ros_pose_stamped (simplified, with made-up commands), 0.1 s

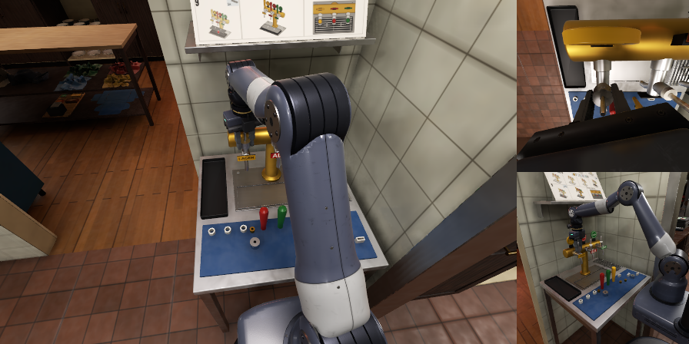R 601 108 260, 0 0 -100, 27 -96 0, 32. Base. Head -8 47. Camera 20 143 756, 67 -9 -74, -13 -99 0
pose: {position: {x: 0.6010, y: 0.1084, z: 0.2596}, orientation: {x: -0.990, y: -0.138, z: 0.000, w: 0.000}}
gripper: {position: 0.0323}
base: {forward: 0.0000, left: 0.0000, turn_left: 0.000}
head: {pan: -0.132, tilt: 0.827}

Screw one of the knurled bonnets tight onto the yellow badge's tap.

pose: {position: {x: 0.6009, y: 0.1082, z: 0.2589}, orientation: {x: -0.996, y: 0.092, z: 0.000, w: 0.000}}
gripper: {position: 0.0274}
